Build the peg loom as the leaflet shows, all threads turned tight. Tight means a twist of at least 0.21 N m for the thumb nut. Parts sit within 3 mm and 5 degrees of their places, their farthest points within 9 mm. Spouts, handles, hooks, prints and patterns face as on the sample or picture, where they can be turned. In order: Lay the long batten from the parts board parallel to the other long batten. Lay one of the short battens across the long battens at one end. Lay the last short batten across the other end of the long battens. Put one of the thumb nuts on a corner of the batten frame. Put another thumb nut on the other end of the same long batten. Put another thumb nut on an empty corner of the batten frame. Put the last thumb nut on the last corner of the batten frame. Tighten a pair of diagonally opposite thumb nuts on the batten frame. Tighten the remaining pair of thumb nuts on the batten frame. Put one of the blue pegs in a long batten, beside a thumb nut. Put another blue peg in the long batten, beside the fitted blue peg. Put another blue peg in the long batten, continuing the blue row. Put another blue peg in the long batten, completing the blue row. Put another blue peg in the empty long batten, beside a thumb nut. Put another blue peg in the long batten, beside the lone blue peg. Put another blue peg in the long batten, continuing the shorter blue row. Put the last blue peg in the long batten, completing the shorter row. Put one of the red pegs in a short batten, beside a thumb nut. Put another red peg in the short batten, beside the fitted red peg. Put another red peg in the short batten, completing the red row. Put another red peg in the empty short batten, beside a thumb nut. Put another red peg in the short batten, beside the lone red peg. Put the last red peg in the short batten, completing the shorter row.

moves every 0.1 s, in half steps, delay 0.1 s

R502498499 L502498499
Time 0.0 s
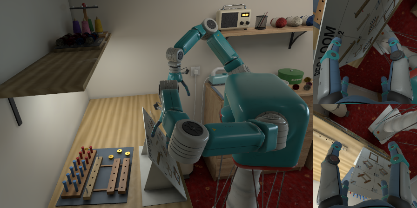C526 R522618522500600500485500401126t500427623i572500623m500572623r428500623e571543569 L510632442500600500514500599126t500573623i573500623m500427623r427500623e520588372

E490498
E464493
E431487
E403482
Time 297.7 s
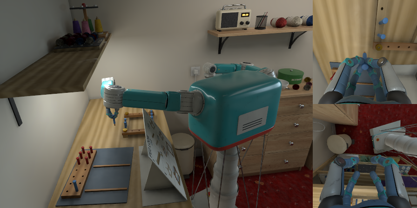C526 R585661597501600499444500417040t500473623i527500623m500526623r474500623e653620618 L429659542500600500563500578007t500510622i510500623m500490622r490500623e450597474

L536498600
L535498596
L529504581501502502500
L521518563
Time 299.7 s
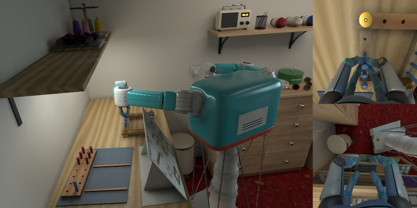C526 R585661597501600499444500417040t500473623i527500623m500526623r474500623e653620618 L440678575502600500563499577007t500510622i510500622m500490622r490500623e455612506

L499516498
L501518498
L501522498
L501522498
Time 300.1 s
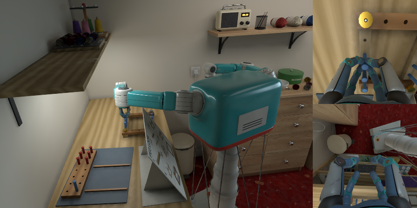C526 R585661597500600499444500417040t500473623i527500623m500526623r474500623e653620618 L440680576502600500563499577007t500510622i510500622m500490622r490500622e455613506

L501516498
hold
L499512498499500498500
hold
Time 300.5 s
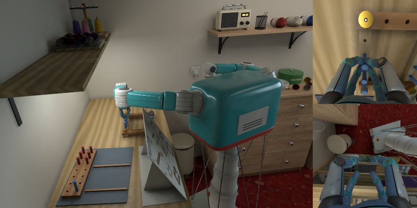C526 R585661597500600499444500417040t500473623i527500623m500526623r474500623e653620618 L440681576502600501563498578007t500510622i510500622m500490622r490500622e455614506

Lm499517490r524501484
Lt500490494i482501488m499513492r518501488
L501504498t500496498i493500497m500505498r507500497
L499496498t500501500i501500500m500499500r499500500
L499494498t500502500i502500500m500498500r498500500
L499490498t500503500i503500500m500497500r497500500
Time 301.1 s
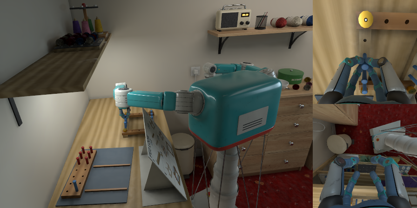C526 R585661597501600499444500417040t500473623i527500623m500526623r474500623e653620618 L440681576502600500563498578009t500511622i511500623m500489622r489500623e455614506

L501474498t500504500i504500500m500496500r497500500
L501456498t500507500i507500500m500493501r492500500
L500438492t500506500i506500500m500494501r493500500
L496428480
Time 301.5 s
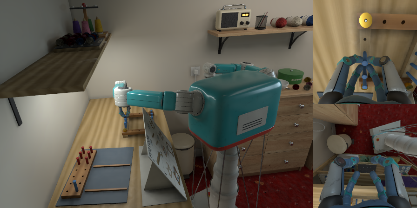C526 R585661597501600499444500417040t500473623i527500623m500526623r474500623e653620618 L440677575502600500563498578018t500516623i515500623m500485622r485500623e454611506

L491444457
L484472434r499500500
L478490413m500499500
L474496399
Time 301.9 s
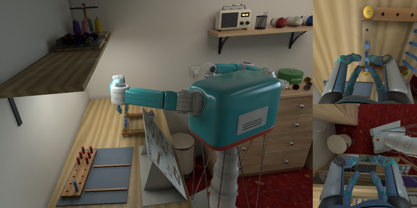C526 R585661597501600499444500417040t500473623i527500623m500526623r474500623e653620618 L438666567502600500563498578026t500520623i520500623m500481623r480500623e452605496

L474498393
L475498390
L473498391498500501500
L473498391
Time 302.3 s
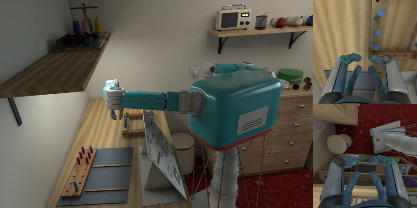C526 R585661597501600499444500417040t500473623i527500623m500526623r474500623e653620618 L432666545502600501563498578027t500520623i520500623m500480623r480500623e450601476

L473498391
L473498391500498500500
L474498393
L474498393
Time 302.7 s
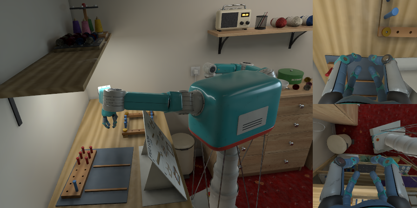C526 R585661597501600499444500417040t500473623i527500623m500526623r474500623e653620618 L426666521501600500563499578027t500520623i520500623m500480623r480500623e454594457

L474498393
L474498393501500502500
L473498391
L474498393e532478459
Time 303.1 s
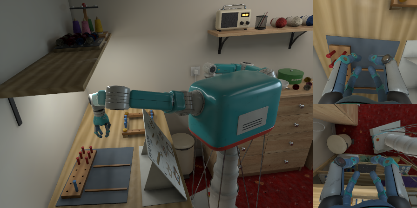C526 R585661597501600499444500417040t500473623i527500623m500526623r474500623e653620618 L420666498501600500562499578027t500520623i520500623m500480623r480500623e461586444

L474498393
L472498394
L473498391
L473498391
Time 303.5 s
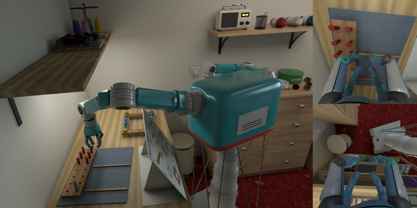C526 R585661597501600499444500417040t500473623i527500623m500526623r474500623e653620618 L414666475501600501562499578027t500520623i520500623m500480623r480500623e467581437

L474498393
L471498392
L472498394
L473500395498500501500
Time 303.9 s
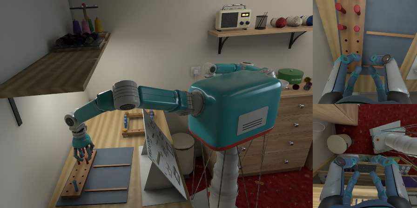C526 R585661597500600499444500417040t500473623i527500623m500526623r474500623e653620618 L409666451501600501562499578027t500520623i520500623m500480623r480500623e470580433

L477502403
L480510418
L486532446
L493554471
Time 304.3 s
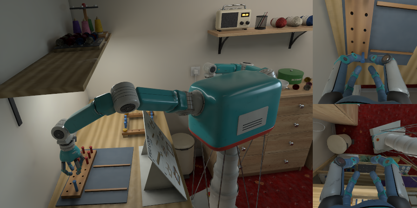C526 R585661597500600499444500417040t500473623i527500623m500526623r474500623e653620618 L403667431500600500562500578027t500520623i520500623m500480623r480500623e469582434

L498554488
L501542496
L502522499
hold
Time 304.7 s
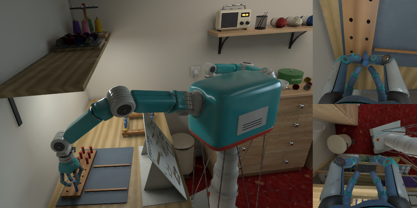C526 R585661597500600499444500417040t500473623i527500623m500526623r474500623e653620618 L402678427500600500563500578027t500520623i520500623m500480623r480500623e464588438

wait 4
L500498500
L500500500
hold
L500498500
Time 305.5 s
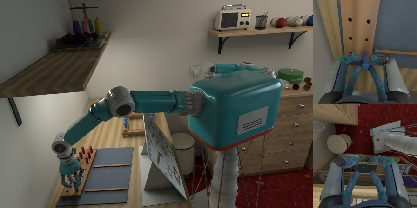C526 R585661597501600499444500417040t500473623i527500623m500526623r474500623e653620618 L402679427500600500562500578027t500520623i520500623m500480623r480500623e463588438

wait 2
L502498499t500496500i495500500m500505500r505500500
hold
Lt500496500m500505500r505500500
Lt500496500i495500500m500505500r505500500
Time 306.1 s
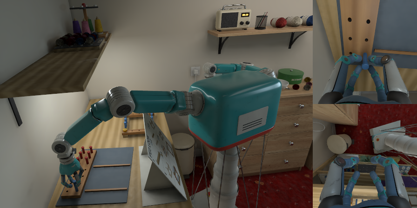C526 R585661597501600499444500417040t500473623i527500623m500526623r474500623e653620618 L402679427500600500562500578022t500518623i517500623m500483623r482500623e463588438

Lt500496500i495500500m500505500r505500500
Lt500496500i495500500m500505500r505500500
Lt500496501i495500500m500505500r505500500
L502494499t500496501
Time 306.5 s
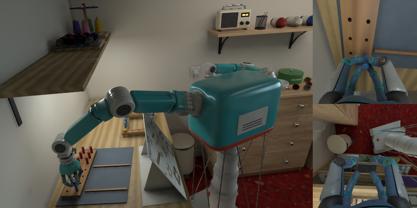C526 R585661597501600499444500417040t500473623i527500623m500526623r474500623e653620618 L402679427500600500562500578012t500513623i512500623m500488623r487500623e463588438

L501480498t500497498i494500497m500506497r506500497
L500462500t500491493i485500490m500515490r515500490
L501436502t500488491i481500487m500519487r519500487
L502418508r519500488
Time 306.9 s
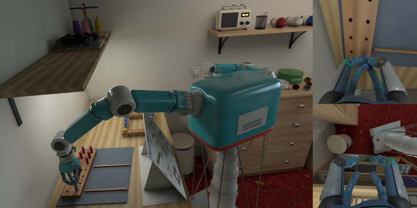C526 R585661597501600499444500417040t500473623i527500623m500526623r474500623e653620618 L403675427500600500562500578008t500512623i510500623m500490623r489500623e465586437

L506426519t500486492i479500486m500521486r521500486e532474476
L509448537i478500485r522500485
L515472562t500486491m500522485
L521488583500500500500
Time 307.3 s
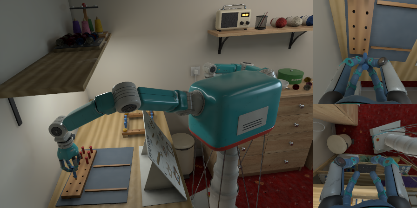C526 R585661597501600499444500417040t500473623i527500623m500526623r474500623e653620618 L404661432500600500562500578007t500511622i510500622m500491622r490500622e471581432

L525496597
L525498603
L525498603
L525498603
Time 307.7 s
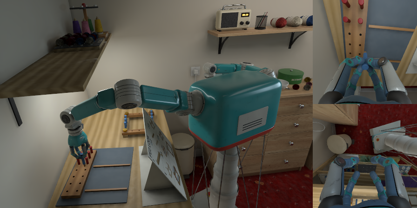C526 R585661597501600499444500417040t500473623i527500623m500526623r474500623e653620618 L408659452500600500562500578006t500511622i510500622m500491622r490500622e472578433

L525498603
L525498603502500499500
L525498603
L525498603
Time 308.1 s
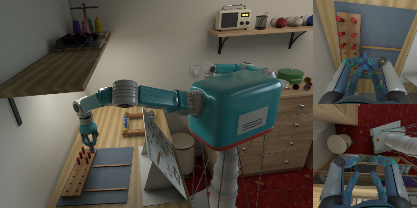C526 R585661597501600499444500417040t500473623i527500623m500526623r474500623e653620618 L414659475500600500562500578006t500511622i510500622m500491622r490500622e469579436

L525498603
L525498603
L525496603
L525496603
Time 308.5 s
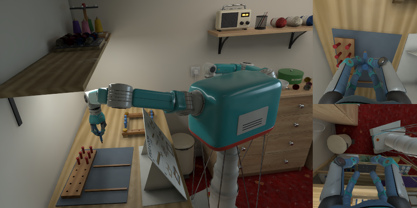C526 R585661597501600499444500417040t500473623i527500623m500526623r474500623e653620618 L419660497500600500562500578006t500511622i510500622m500491622r490500622e462585443

L525498603
L525498603
L525496603501502502500e472530573
L525496603
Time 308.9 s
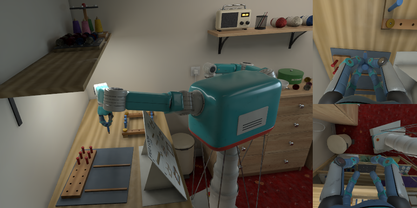C526 R585661597501600499444500417040t500473623i527500623m500526623r474500623e653620618 L424660520500600500562500578006t500511622i510500622m500491622r490500622e454593456

L525496603
L524498601
L524498601
L527496603
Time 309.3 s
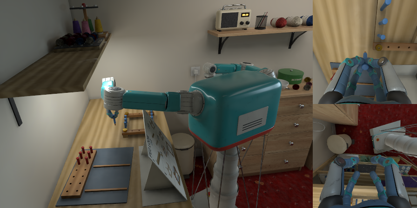C526 R585661597501600499444500417040t500473623i527500623m500526623r474500623e653620618 L429660543500600500563500578006t500511622i510500622m500491622r490500622e450599474

L525496603
L524498601
L524498601
L524498595
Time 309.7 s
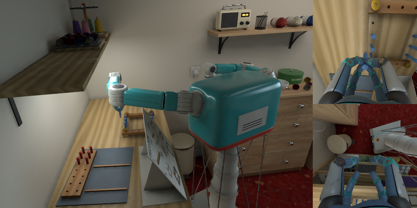C526 R585661597501600499444500417040t500473623i527500623m500526623r474500623e653620618 L434660565500600500563500578006t500511622i510500622m500491622r490500622e451604495

L522506579
L515514558
L507510531
hold
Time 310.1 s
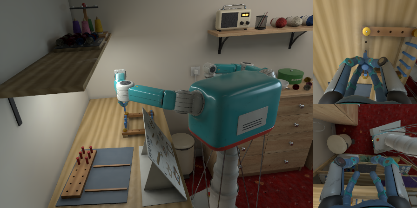C526 R585661597501600499444500417040t500473623i527500623m500526623r474500623e653620618 L439662583500600500563500578006t500511622i510500622m500491622r490500622e458607513

hold
hold
hold
hold
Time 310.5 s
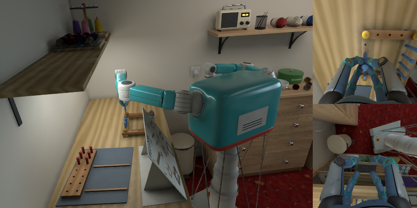C526 R585661597501600499444500417040t500473623i527500623m500526623r474500623e653620618 L439662584500600500563500578006t500511622i510500622m500491622r490500622e459608515

hold
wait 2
Le501488502
Le501476502
Re500504500 Le502472501
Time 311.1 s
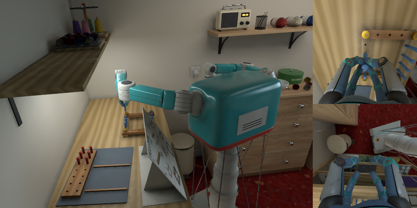C526 R585661597501600499444500417040t500473623i527500623m500526623r474500623e653620618 L439662584500600500563500578006t500511622i510500622m500491622r490500622e459607515

L501498498e505470503
Le506468505
Le506472507
L501496498e507472508
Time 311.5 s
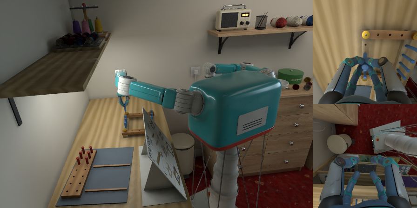C526 R585661597501600499444500417040t500473623i527500623m500526623r474500623e653620618 L439662584500600500563500578006t500511622i510500622m500491622r490500622e459600515

Le509470510
Le511470509
Le510476512
hold
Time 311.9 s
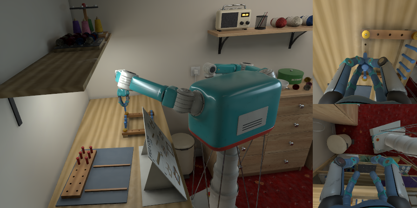C526 R585661597501600499444500417040t500473623i527500623m500526623r474500623e653620618 L439662584500600500563500578006t500511622i510500622m500491622r490500622e461594517

hold
hold
L501532504
L502564508
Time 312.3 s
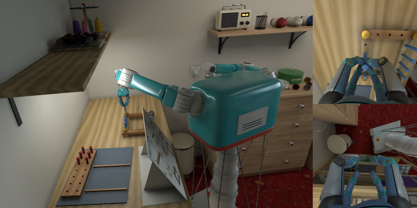C526 R585661597501600499444500417040t500473623i527500623m500526623r474500623e653620618 L439662584500600500563500578006t500511622i510500622m500491622r490500622e462592517

L502566506
L501542502500500500500
L504518499
hold
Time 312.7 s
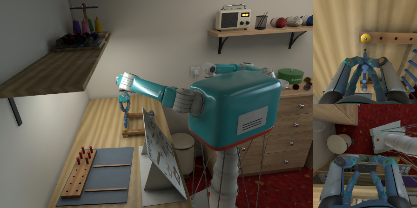C526 R585661597501600499444500417040t500473623i527500623m500526623r474500623e653620618 L439675586500600500563500578006t500511622i510500622m500491622r490500622e463599520

L501498498
L499498498
hold
L501500502498500501500
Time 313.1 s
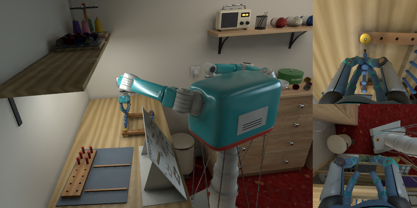C526 R585661597501600499444500417040t500473623i527500623m500526623r474500623e653620618 L439675586500600500563500578006t500511622i510500622m500491622r490500622e463600520

L499502504496500499500
L499504504
L499504502
L498504501
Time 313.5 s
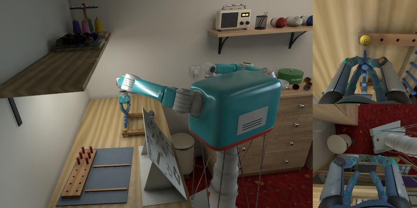C526 R585661597501600499444500417040t500473623i527500623m500526623r474500623e653620618 L439677587500600498563501578006t500511622i510500622m500491622r490500622e464602523

L500506500
L502510499
L501514498
L501516498
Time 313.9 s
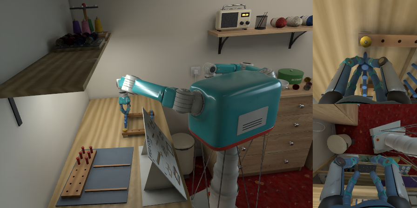C526 R585661597500600499444500417040t500473623i527500623m500526623r474500623e653620618 L439679587500600498563501578006t500511622i510500622m500491622r490500622e464603524

L501518498
L499520498
L499520498
L501514498
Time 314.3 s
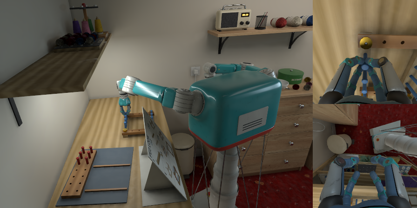C526 R585661597500600499444500417040t500473623i527500623m500526623r474500623e653620618 L439681587500600499563501578006t500511622i510500622m500491622r490500622e465605524

hold
hold
L499506498t500490494i483501490m500517490r517501490
L499498498t500496498i494500497m500506497r506500497
L499494498t500501500i501500500m500499500r499500500
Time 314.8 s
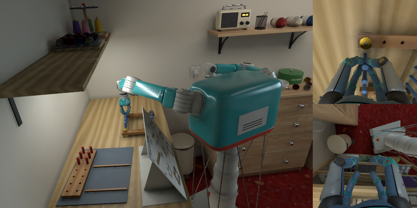C526 R585661597500600499444500417040t500473623i527500623m500526623r474500623e653620618 L439681587500600498563501578007t500511622i510500622m500491622r490500622e465605524

L501490498t500502500i502500500m500498500r498500500
L501478498t500503500i503500500m500497500r497500500
L499462496t500504499i503500499m500497499r497500499
L493450485t500507500i507500500m500492500r493500500
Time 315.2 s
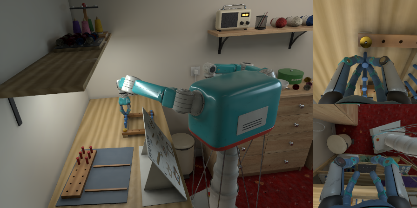C526 R585661597501600499444500417040t500473623i527500623m500526623r474500623e653620618 L439679587500600498563501578014t500515622i514500623m500487623r486500623e464604524

L486448469t500506501i507500500e485458471
L470462442t500503502i505500501
L459480420
L452492410
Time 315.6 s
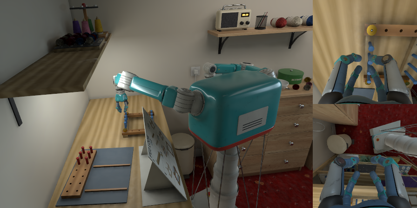C526 R585661597500600499444500417040t500473623i527500623m500526623r474500623e653620618 L434670578500600498563501578026t500520623i519500623m500481623r481500623e461596517

L451496408
L453498406
L451496406
L451496406
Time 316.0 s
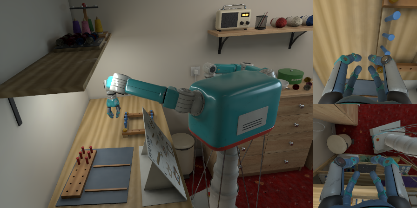C526 R585661597501600499444500417040t500473623i527500623m500526623r474500623e653620618 L423670558500600498563501578027t500520624i520500623m500480623r480500623e454593500

L453498408502498499500
L451498408
L451498406
L451498406e500494446
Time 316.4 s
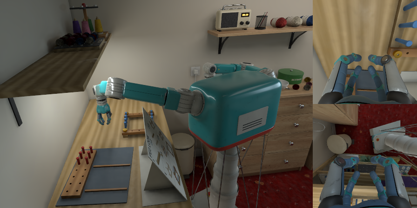C526 R585661597501600499444500417040t500473623i527500623m500526623r474500623e653620618 L413670538500600499562500578027t500520624i520500623m500480623r480500623e452592484

L451496408
L452496410
L451498406
L451498406
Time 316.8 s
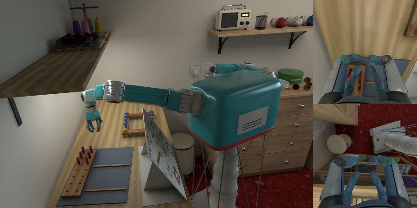C526 R585661597501600499444500417040t500473623i527500623m500526623r474500623e653620618 L402670518500600499562500578027t500520624i520500623m500480623r480500623e452592473

L451500408502500501500
L455508413
L460518424500500500500
L474538449
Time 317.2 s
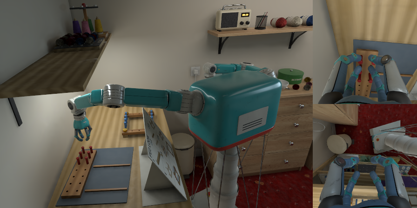C526 R585661597500600499444500417040t500473623i527500623m500526623r474500623e653620618 L392671499500600500562500578027t500520624i520500623m500480623r480500623e452594466

L486554475
L495550491
L499536498
L502520499
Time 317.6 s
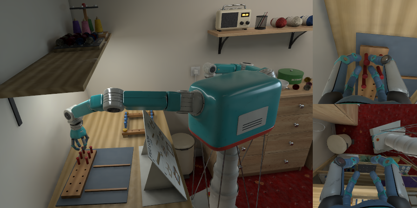C526 R585661597501600499444500417040t500473623i527500623m500526623r474500623e653620618 L389681494500600500562500578027t500520624i520500623m500480623r480500623e451599467

hold
hold
hold
L504496499t500494499i495500500m500505500r504500500
L508496500
